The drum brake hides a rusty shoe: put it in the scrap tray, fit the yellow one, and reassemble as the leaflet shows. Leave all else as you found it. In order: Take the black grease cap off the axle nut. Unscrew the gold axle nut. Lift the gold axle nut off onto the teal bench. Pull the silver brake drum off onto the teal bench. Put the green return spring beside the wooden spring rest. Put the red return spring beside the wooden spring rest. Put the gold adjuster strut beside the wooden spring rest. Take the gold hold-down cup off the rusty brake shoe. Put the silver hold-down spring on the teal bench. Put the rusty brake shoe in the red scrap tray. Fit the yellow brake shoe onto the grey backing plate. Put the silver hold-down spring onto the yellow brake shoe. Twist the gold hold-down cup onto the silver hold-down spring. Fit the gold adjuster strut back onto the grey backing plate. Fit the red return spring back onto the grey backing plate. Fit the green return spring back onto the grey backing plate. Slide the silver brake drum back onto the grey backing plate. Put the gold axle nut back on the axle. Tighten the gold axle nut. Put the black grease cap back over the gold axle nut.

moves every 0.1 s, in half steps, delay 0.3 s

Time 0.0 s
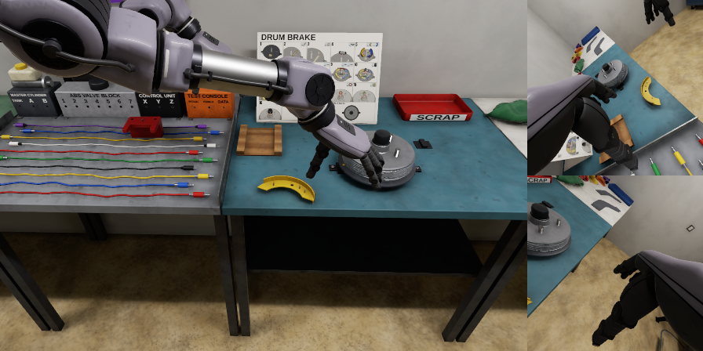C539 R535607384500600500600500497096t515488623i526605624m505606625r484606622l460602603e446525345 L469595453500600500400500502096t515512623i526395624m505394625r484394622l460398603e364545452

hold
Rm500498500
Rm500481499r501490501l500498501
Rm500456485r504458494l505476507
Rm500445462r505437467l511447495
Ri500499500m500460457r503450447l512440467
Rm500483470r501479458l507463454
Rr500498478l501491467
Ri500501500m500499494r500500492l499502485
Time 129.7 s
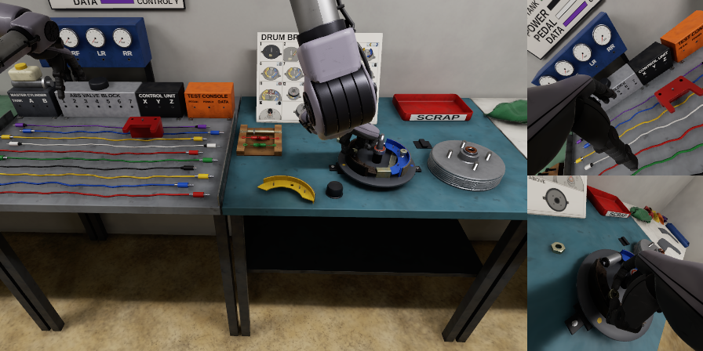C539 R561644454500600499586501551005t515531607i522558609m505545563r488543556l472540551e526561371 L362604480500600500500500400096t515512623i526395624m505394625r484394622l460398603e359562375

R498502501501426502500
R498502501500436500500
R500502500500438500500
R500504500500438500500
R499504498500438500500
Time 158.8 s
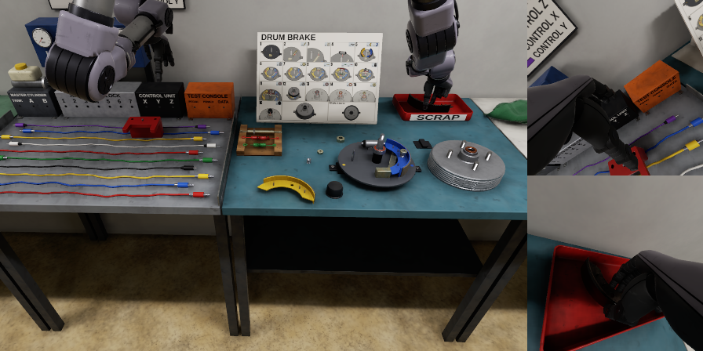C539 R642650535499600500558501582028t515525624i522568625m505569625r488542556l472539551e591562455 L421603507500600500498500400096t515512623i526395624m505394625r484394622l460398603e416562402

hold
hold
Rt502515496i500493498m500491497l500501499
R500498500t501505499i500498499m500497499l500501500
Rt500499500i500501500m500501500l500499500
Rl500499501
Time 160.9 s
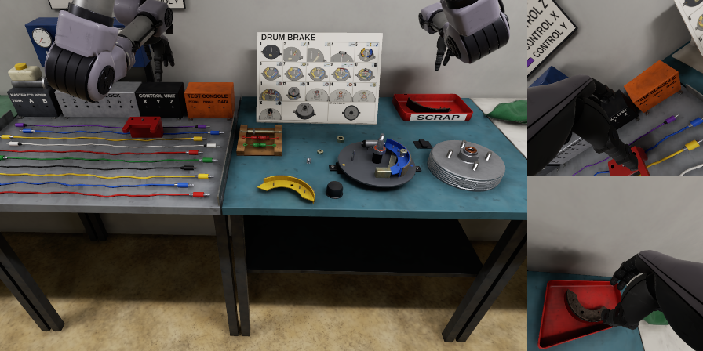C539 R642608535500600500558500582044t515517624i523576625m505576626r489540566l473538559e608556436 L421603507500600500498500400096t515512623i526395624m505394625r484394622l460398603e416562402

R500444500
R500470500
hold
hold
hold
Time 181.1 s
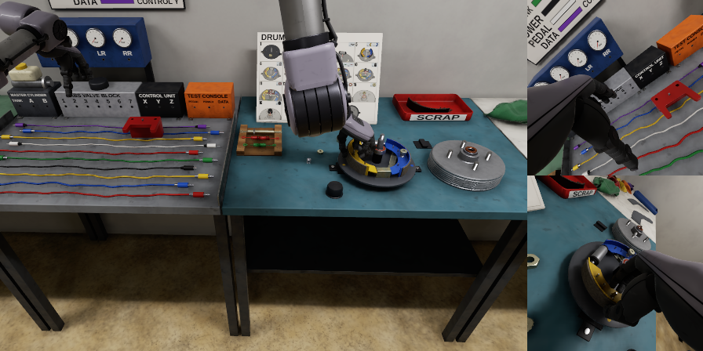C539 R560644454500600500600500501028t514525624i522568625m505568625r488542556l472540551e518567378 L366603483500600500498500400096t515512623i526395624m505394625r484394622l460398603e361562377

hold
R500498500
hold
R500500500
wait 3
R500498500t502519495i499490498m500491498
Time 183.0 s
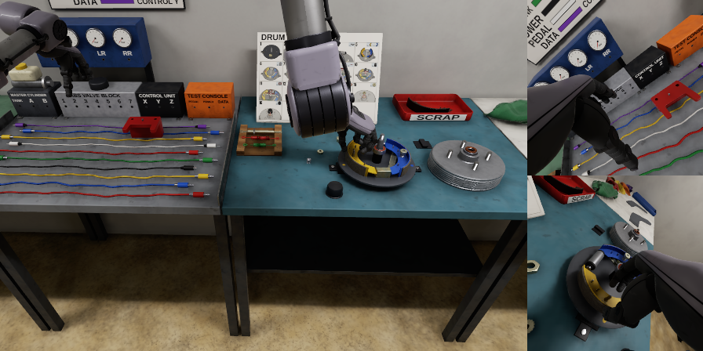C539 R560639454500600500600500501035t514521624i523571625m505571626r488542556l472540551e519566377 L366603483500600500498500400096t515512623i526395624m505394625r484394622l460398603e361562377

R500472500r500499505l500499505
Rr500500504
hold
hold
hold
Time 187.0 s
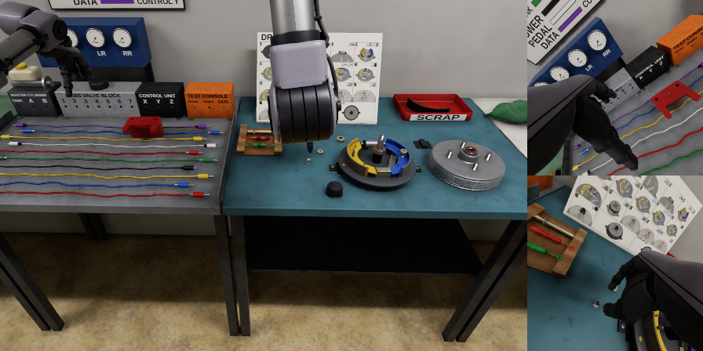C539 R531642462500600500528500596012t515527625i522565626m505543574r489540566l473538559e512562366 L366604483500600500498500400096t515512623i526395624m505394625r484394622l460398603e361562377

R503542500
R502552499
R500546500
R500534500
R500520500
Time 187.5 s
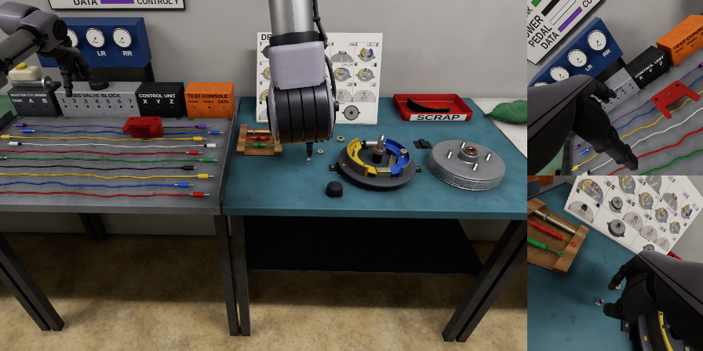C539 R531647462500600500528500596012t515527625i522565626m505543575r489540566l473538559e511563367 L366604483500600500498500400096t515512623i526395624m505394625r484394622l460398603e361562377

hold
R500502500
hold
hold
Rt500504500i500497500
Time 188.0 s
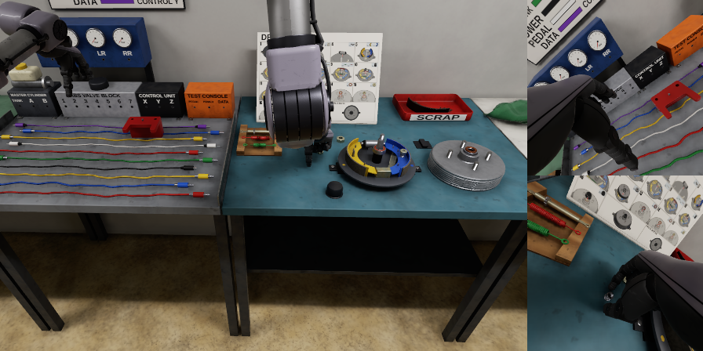C539 R531655462500600500528500596012t515527625i522565626m505543575r489540566l473538559e510565371 L366603483500600500498500400096t515512623i526395624m505394625r484394622l460398603e361562377

Rt500507500i499494500
Rt500507500
Rt500506500i499494500
Rt500506500i499494500
Rt500503499i500497499
Rt501506498i500494498m500500499
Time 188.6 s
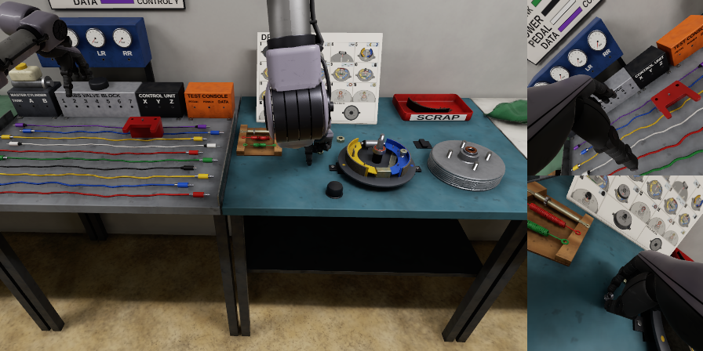C539 R531654462500600500528500596003t515533625i522560626m505543575r489540566l473538559e510565371 L366603483500600500498500400096t515512623i526395624m505394625r484394622l460398603e361562377

Rt501510496i499490496m500500497r500500497l500500498
hold
Ri499490496m500500497r500500497l500500497
Rm500500497r500500497
Rt503509498m500500497l500500498
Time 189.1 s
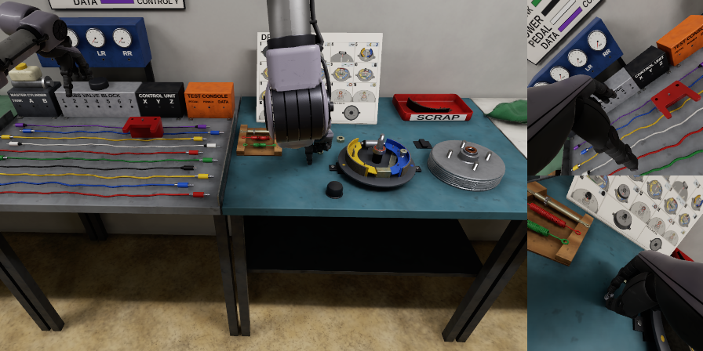C539 R531655462500600500528500596000t515536625i521558626m505543573r489540565l473538559e510565371 L366603483500600500498500400096t515512623i526395624m505394625r484394622l460398603e361562377

Rm500500497r500500497l500500498
R500496500
R502476499i499491497m500500497r500501497l500501498
R508454497
R537448489m500500497r500501498l500501498
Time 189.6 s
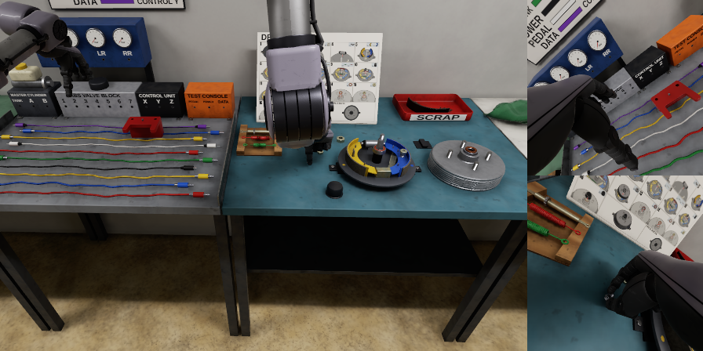C539 R531655462500600500528500596000t514535625i521557625m505543569r489540560l473538555e510565371 L366603483500600500498500400096t515512623i526395624m505394625r484394622l460398603e361562377

R567450482
R584454479
R585456476m500501498r500501499l500501499
R583460477
R577468479
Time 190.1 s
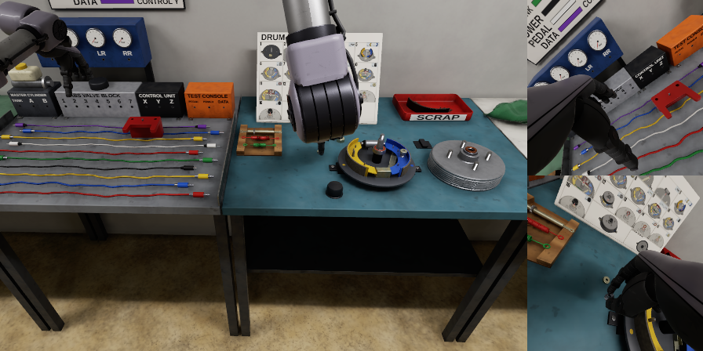C539 R541643460500600500528500596000t514536625i521558626m505543564r488542557l473539552e520561365 L366604483500600500498500400096t515512623i526395624m505394625r484394622l460398603e361562377

R559486485
R536504491
R514510495
hold
hold
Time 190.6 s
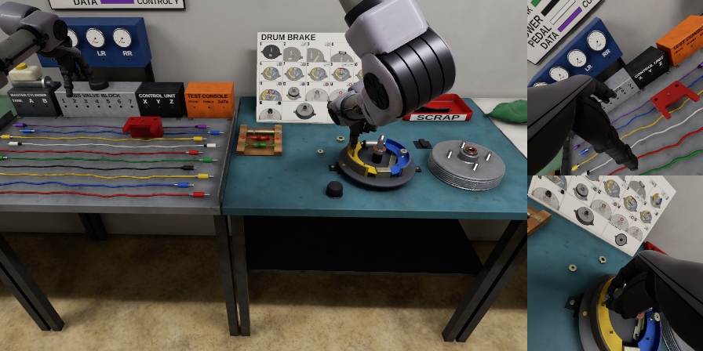C539 R560635455500600500528500596000t514536625i521558626m505544563r488543556l472540551e545547361 L366604483500600500498500400096t515512623i526395624m505394625r484394622l460398603e361562377

R500500500
hold
R500504500
R500510500
R500512500
R500512500
R500512500
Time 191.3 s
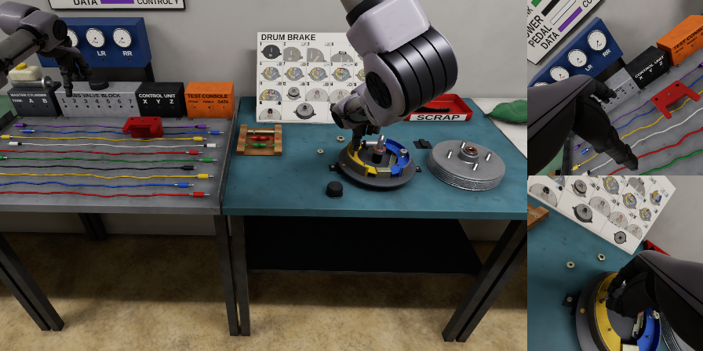C539 R561637454500600500528500596000t514536625i521558626m505544563r488543556l472540551e546547362 L366604483500600500498500400096t515512623i526395624m505394625r484394622l460398603e361562377

R500512500
R500512500
R500512500
R500512500
R500510500
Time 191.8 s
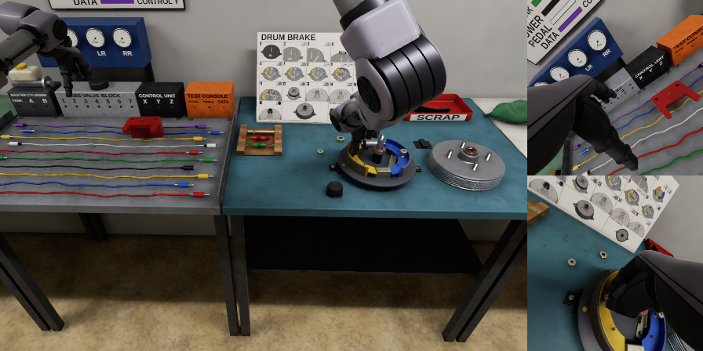C539 R561640454500600500528500596000t514536625i521558626m505544563r488543556l472540551e543549363 L366603483500600500498500400096t515512623i526395624m505394625r484394622l460398603e361562377

R500506500
hold
hold
Rt503508498i499491497m500501500
Rt501504499i500496499
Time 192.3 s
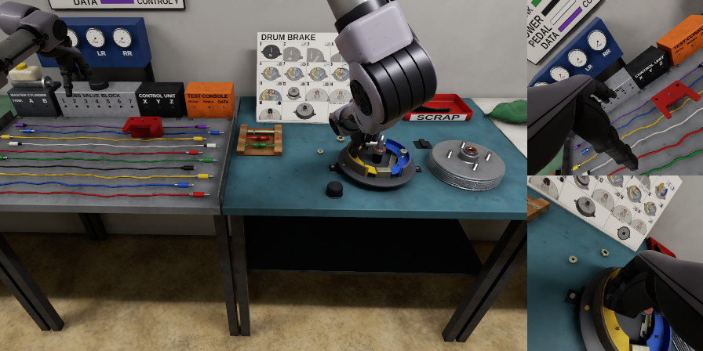C539 R561643454500600500528500596000t514536625i521558626m505544563r488543556l472540551e541551364 L366603483500600500498500400096t515512623i526395624m505394625r484394622l460398603e361562377

Rt499500500i500501500m500499500
R500498500t500499500m500499500
Rt500499500
R500496500t500499500i500501500
R500484500t500498500i500502500
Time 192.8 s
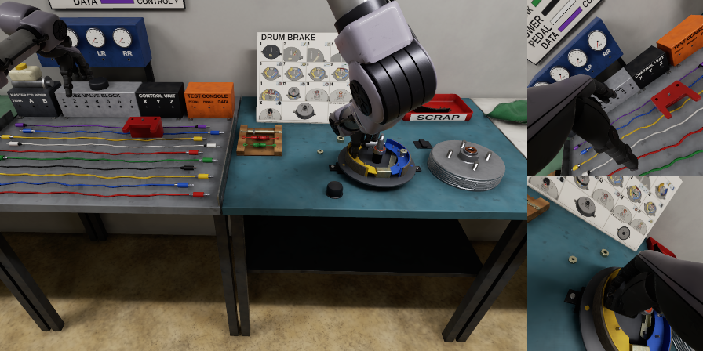C539 R561643454500600500528500596002t514535625i521559626m505545563r488543556l472540551e541551364 L366603483500600500498500400096t515512623i526395624m505394625r484394622l460398603e361562377

R500470500t500495500i500505500m500500502r500499502l500499502
R502466499m500499506r500499505l500499504
R500470500i500502500m500498507r500497506l501498505
R500482500t501499500m500499507r500498506l500499505
Rm500501505r500499505l500499504
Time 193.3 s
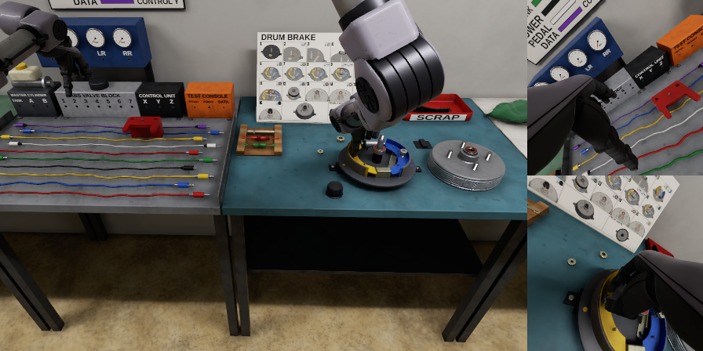C539 R561639454500600500528500596006t514532625i522561626m505544563r488542556l472539552e544549362 L366603483500600500498500400096t515512623i526395624m505394625r484394622l460398603e361562377

Rm500501504
Rr500500502
Rl500500501
Rt500496500i501506501
Rt500484502i502520503
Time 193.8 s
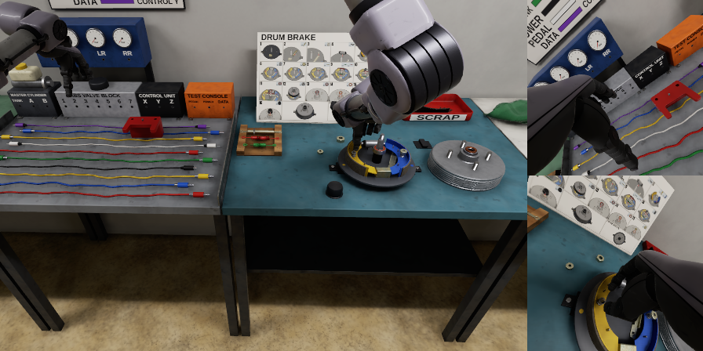C539 R561635454500600500528500596009t515529625i522564626m505543573r489540565l473537559e547545361 L366603483500600500498500400096t515512623i526395624m505394625r484394622l460398603e361562377

Rt500470501i503532501
Rt500466498i503532497
Rt500475496i502521496
hold
hold
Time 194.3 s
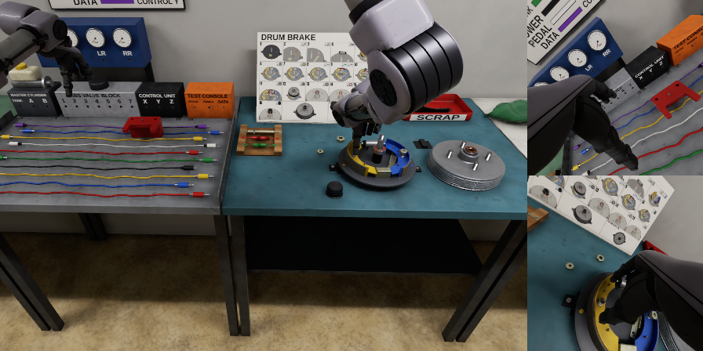C539 R561635454500600500528500596045t515506627i524590628m505543574r489540566l473537560e547546361 L366603483500600500498500400096t515512623i526395624m505394625r484394622l460398603e361562377

hold
R500476500t500501500i500498500
R497458502500494500500t500505501i499495500
R488472514500470500500t500508501i499492500
R475502527500446500500t500510501i499493499
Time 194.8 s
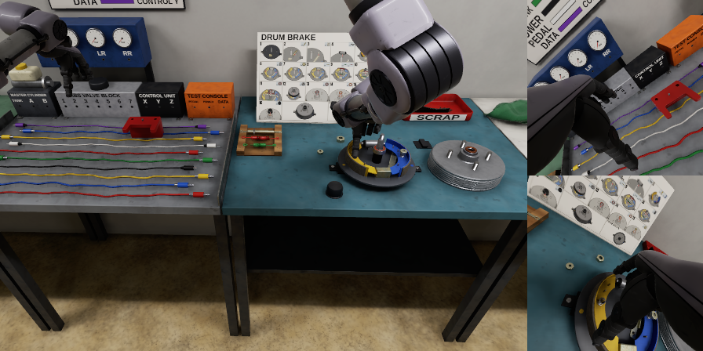C539 R561635454500600500528500596070t515488623i526603625m505543574r489540566l473537560e547546361 L366603483500600500498500400096t515512623i526395624m505394625r484394622l460398603e361562377

R468516534500432500500t500510500
R471518532500432500500t500510496i500495497
R473518533500430500500t500511491i499493493
R467520535500426500500t500511487i499491489
R465522537498422501500t500510488i499491487
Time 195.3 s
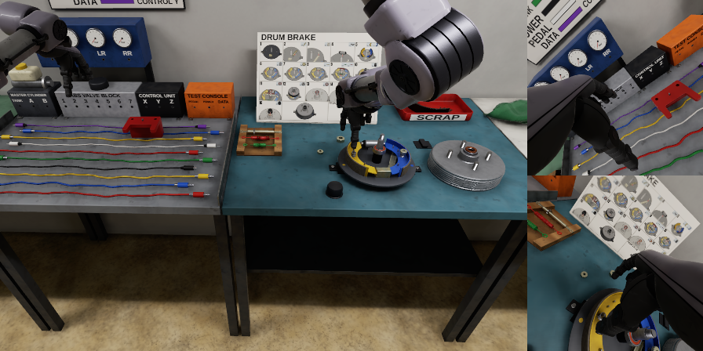C539 R556632460500600500489500599050t515502624i525591626m505543574r489540566l473537560e554542365 L366603483500600500498500400096t515512623i526395624m505394625r484394622l460398603e361562377

R463524538498420501500t500509493i499491491
R465526539498420501500t500510497i499491496
R465536539498422501500t500504499i500498499
R467540535498428501500t501503499i500496499m500500499r500501499l500500499
R474536525500446500500t500499500m500500501r500500501l500501500
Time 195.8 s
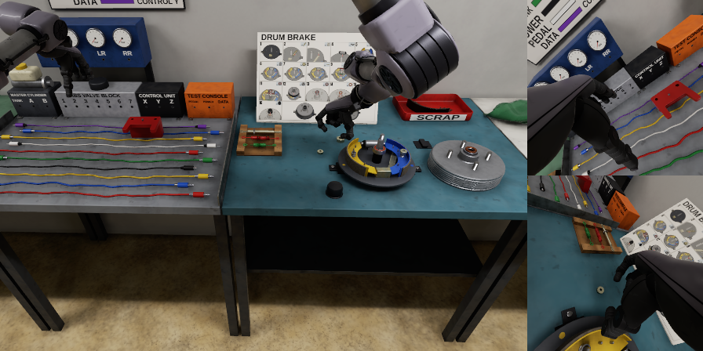C539 R547638469501600500428500569026t515519609i523575610m505543574r489540566l473537560e556550382 L366604483500600500498500400096t515512623i526395624m505394625r484394622l460398603e361562377

R485530514500466500500t500502500i500495500m500500501r500500501l500500501
R494516505497484500500t500499500i500499500l500500501
Rt500502499i500497499m500500498r500500499l500500499
Rt500500499i500499500m500501500r500500499l500500499
R502500499
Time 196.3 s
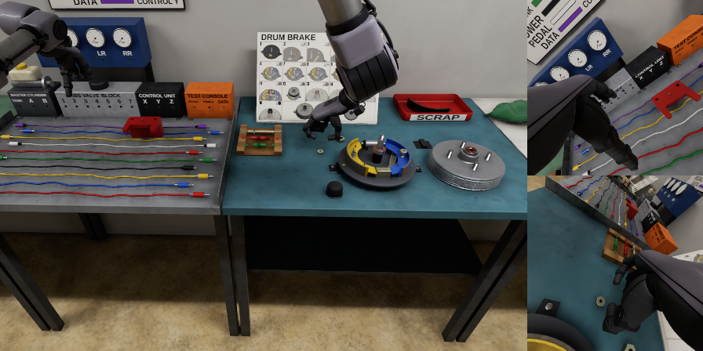C539 R540647476500600501404499527018t516523609i523569609m505543575r489540566l473538560e544562403 L366603483500600500498500400096t515512623i526395624m505394625r484394622l460398603e361562377

Rt500502500i500497500m500500499r500500499l500500499
Rt500501501i500500501m500499500r500500501l500500501
R500516500r500500501l500500501
R500538497502502499500i500502500m500500501
R499548498
R499548498
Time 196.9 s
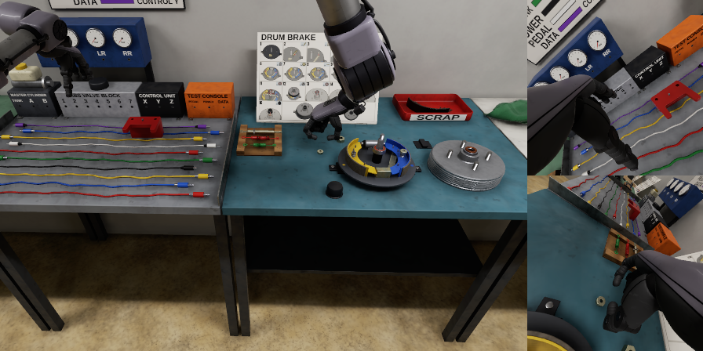C539 R540647476500600500403500526015t516525608i523566609m505544573r489540565l473538559e543563405 L366604483500600500498500400096t515512623i526395624m505394625r484394622l460398603e361562377

R498534501
R500522500
R502512499
hold
hold
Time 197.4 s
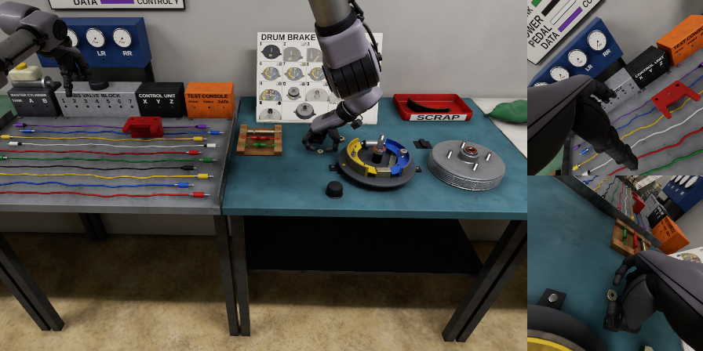C539 R540658476500600500404500527016t516524609i523568609m505543574r489540566l473538560e538565411 L366603483500600500498500400096t515512623i526395624m505394625r484394622l460398603e361562377

hold
Rt500501500
R500500500t500505500i500496500
Ri500495500
Ri500495500
Ri500495500
Rt500501500i500495500
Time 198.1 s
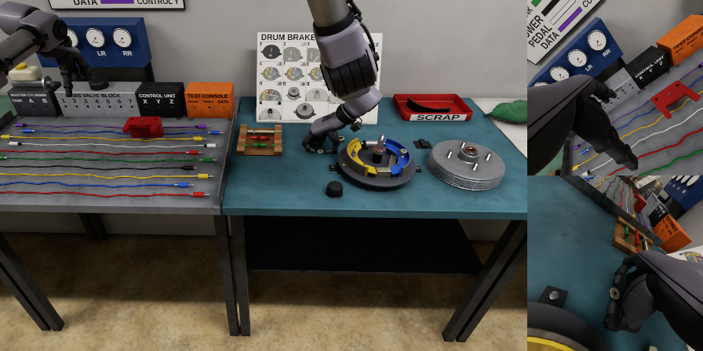C539 R540659476500600500404500527014t516526609i523567609m505543574r489540566l473538560e538565412 L366603483500600500498500400096t515512623i526395624m505394625r484394622l460398603e361562377

Rt500502500i500495500
Rt500503500i500495500
Rt500501499i500498499
Rt501505497i500495496m500500497r500500498l500500498
Rt501509495i499492494r500500497
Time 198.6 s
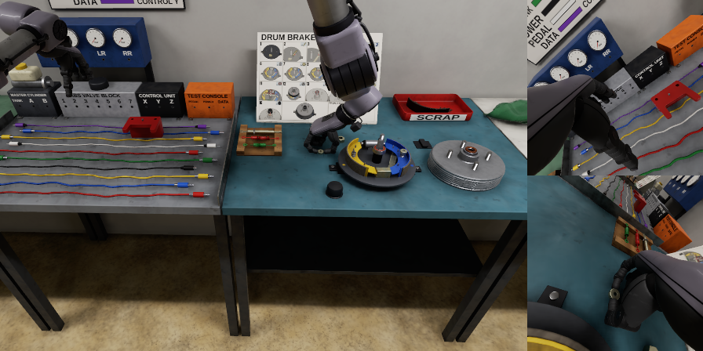C539 R540659476500600500404500527007t516530609i522560610m505543574r489540566l473538560e538565412 L366603483500600500498500400096t515512623i526395624m505394625r484394622l460398603e361562377

Rm500500497r500500497l500500497
Rt501510497i499491496m500500497r500500497
Rm500500497r500500497l500500498
Rm500500497r500500497l500500498
Rm500500497r500500497l500500498
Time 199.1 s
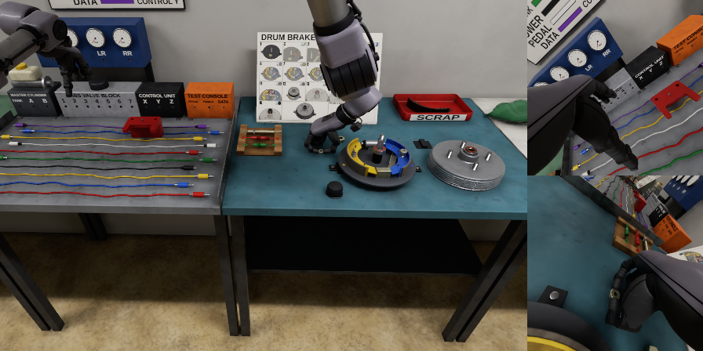C539 R540659476500600500404500527005t515531608i522558609m505543571r489540563l473538558e538565412 L366603483500600500498500400096t515512623i526395624m505394625r484394622l460398603e361562377

R500480500
R502452499500498500500i499490494m500500497r500501497l500501498
R515430484500478500500
R531422464500450500500m500500497l500501498
R546436448500428500500m500501498r500501499l500501498
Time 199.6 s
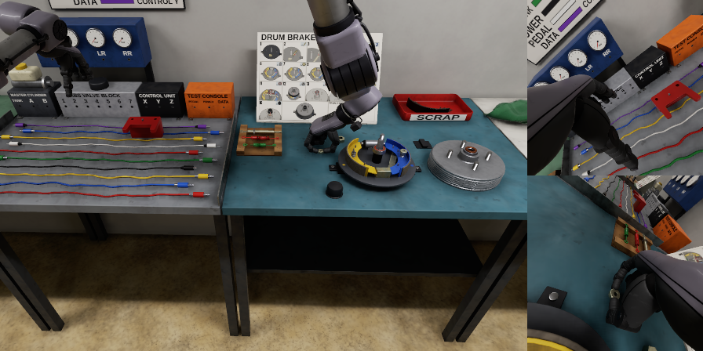C539 R540657476500600500404500527005t515531608i522559610m505544567r489540559l473538554e538565411 L366603483500600500498500400096t515512623i526395624m505394625r484394622l460398603e361562377

R554462439498416501500
R556480438498412501500
R555488441498412501500r500501499l500501499
R546496448497426500500
R532504463497448500500
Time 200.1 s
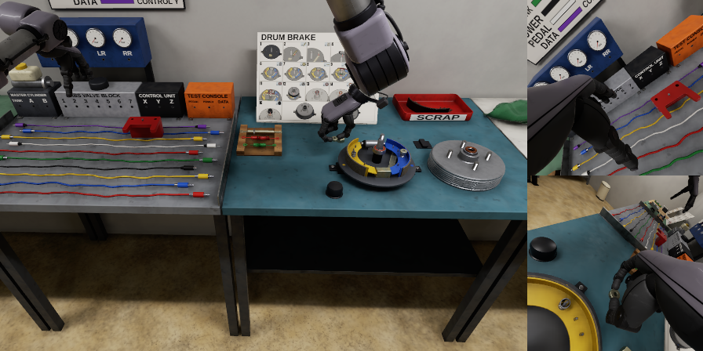C539 R549641466501600501402501480005t515531608i522559610m505544563r488542556l472539551e548559405 L366604483500600500498500400096t515512623i526395624m505394625r484394622l460398603e361562377

R515506481497472500500
R507504492
hold
hold
hold
